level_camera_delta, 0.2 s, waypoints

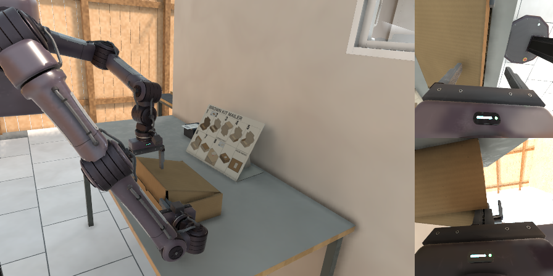R -114 551 854, -53 0 85, -84 -5 -53, 2. L -190 488 967, 3 100 3, -85 4 -53, 100. Base. Camera 1461, 2 34 94, 100 -6 0

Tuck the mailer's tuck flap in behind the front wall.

R500503500501500498498 L498510498500500500500 B500500500
